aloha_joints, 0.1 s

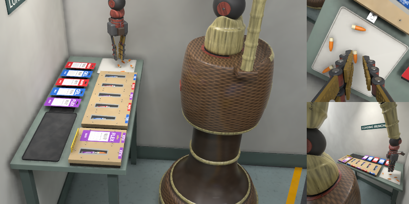R joints 29 24 40 88 2 28 -151, 504 -260 70, 0 2 -100, 87 50 0, 19. Torso joints 237. Camera 339 1397 871, -1 -84 -54, -100 -1 3
[0.509, 0.418, 0.706, 1.532, 0.027, 0.493, -2.630, 0.14, 0.237]

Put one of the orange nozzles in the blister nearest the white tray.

[0.525, 0.446, 0.708, 1.510, 0.013, 0.481, -2.613, 0.14, 0.237]
